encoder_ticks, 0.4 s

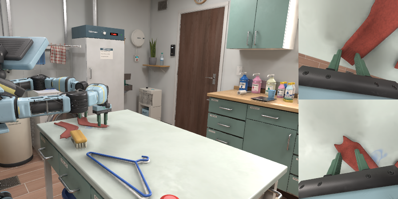R joints 123 14 -90 60 -89 91 -52, 641 -105 878, 0 0 -100, -99 -15 0, 36. L joints 127 20 -97 73 95 -88 -30, 610 120 878, 1 2 -100, -99 -14 -1, 36. Torso joints 340. Base. Camera 18 -1275 1300, 64 74 -20, 76 -65 3
3447,2209,1027,2732,1032,3084,1451,36,3495,2280,948,2878,3132,1051,1708,36,340,0,0,2048

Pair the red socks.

3441,2208,1025,2728,1029,3078,1449,36,3488,2279,946,2877,3127,1056,1708,36,340,0,0,2048
